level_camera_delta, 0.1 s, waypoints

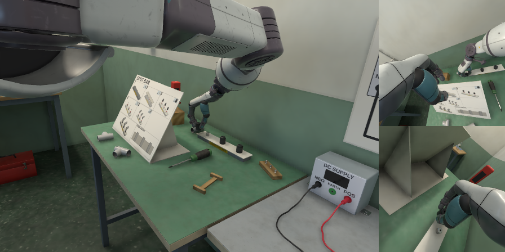R 56 420 1094, 0 100 0, -80 0 61, 18, tips 22 38 153, 30 75 154, 6 78 154. L -142 42 982, -1 100 0, -51 0 -86, 35, tips 21 -31 153, 30 -86 155, 5 -86 155. Base. Camera 496, 1 37 93, 100 -4 0

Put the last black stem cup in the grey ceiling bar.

R544498494500516500485t501506499i500497499m500498499 L500500500500500500499t500501500m500500500 B500499500
